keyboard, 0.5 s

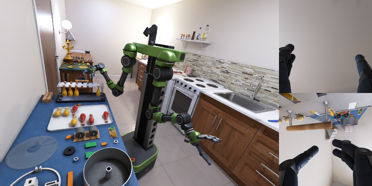R -465 404 1217, 1 26 -97, 100 5 3, 29, tips 0 -24 145, 12 23 146, -12 23 146. L 464 484 490, 48 -8 -88, 4 100 -7, 126, tips 0 75 145, 12 -74 147, -12 -74 147. Base. Camera 652, 6 39 92, 99 -15 0

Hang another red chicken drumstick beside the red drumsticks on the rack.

R> d53 f14 s105 i8 q6 j2
